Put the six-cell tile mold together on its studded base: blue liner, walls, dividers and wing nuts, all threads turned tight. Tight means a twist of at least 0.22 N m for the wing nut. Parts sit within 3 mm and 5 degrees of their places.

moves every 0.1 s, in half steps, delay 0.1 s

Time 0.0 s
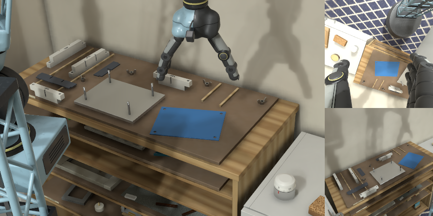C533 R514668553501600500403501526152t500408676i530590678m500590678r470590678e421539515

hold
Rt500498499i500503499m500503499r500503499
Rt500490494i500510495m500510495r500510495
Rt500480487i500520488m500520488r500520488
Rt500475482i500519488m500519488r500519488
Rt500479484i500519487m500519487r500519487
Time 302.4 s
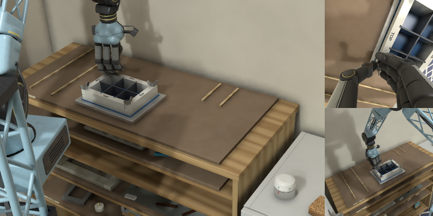C533 R444730680499600497472497404002t500484676i530500673m500510678r470515679e403580609

R500490500500490500500t500492499i500516504m500509500r500505499
R500482500500490500500i500515504
R500474500t500497500i500510503r500501499
R500472500
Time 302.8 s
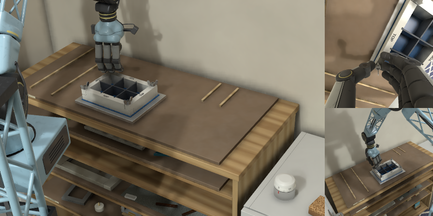C533 R443728680499600497479497402017t500478676i530514676m500518678r470520679e402579609

R500482500i500503501
Rt500501500
hold
hold
R500470500t500497500i500505500m500504500r500503500
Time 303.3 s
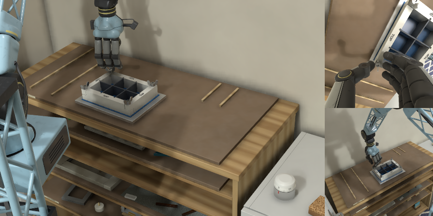C533 R443724680499600497480497402019t500477676i530519678m500520678r470521678e401577607

R499440499t500493500i500508500m500508500r500507500
R495420491t500490500i500511500m500510500r500510500
R488420484t500488500i500511500m500511500r500511500
R483416478t500488500i500511500m500512500r500512500
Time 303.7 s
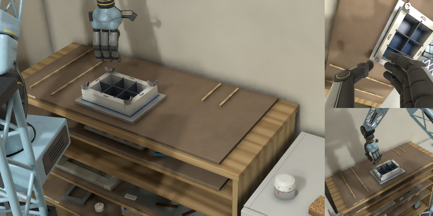C533 R443714679499600497480497402031t500472676i530526678m500526678r470526678e400572602

R480414472t500489500i500511500m500511500r500511500
R482410471t500492500
R482418473497500500500i500504500
R488448484
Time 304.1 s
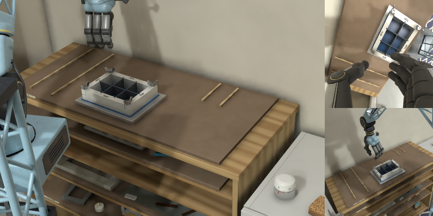C533 R439696674500600498480498402056t500460676i530539678m500539678r470539678e396561591

R495482494
hold
hold
hold
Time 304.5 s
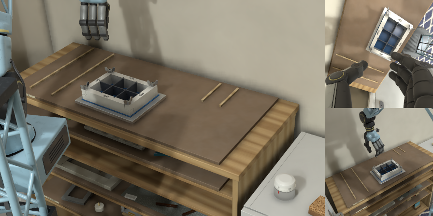C533 R438689672500600497479497402059t500458676i530540678m500540678r470541678e394558586

hold
hold
hold
hold
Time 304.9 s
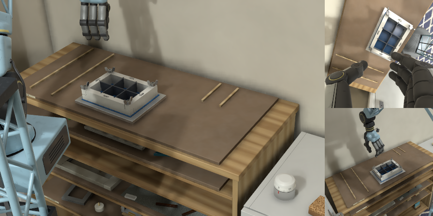C533 R438689672500600496479496402059t500458676i530540678m500540678r470541678e394558586

hold
hold
hold
hold
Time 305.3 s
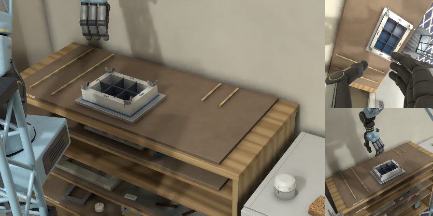C533 R438689672500600496479496402059t500458676i530540678m500540678r470541678e394558586

hold
hold
hold
hold
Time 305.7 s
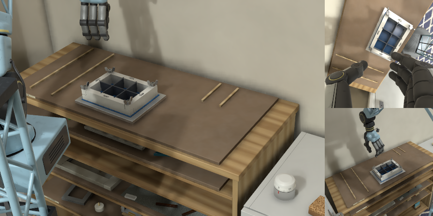C533 R438689672500600496479496402059t500458676i530540678m500540678r470541678e394558586

done
